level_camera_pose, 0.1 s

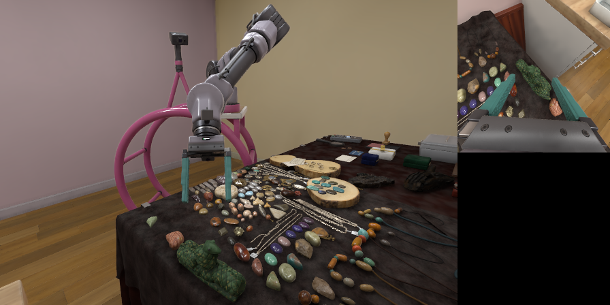R -53 225 450, 2 75 -66, -100 0 -2, 80. Camera 374, -1 28 96, 100 3 0
R487556362502575434400500498080

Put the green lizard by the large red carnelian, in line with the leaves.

R487552366502575434400500497080
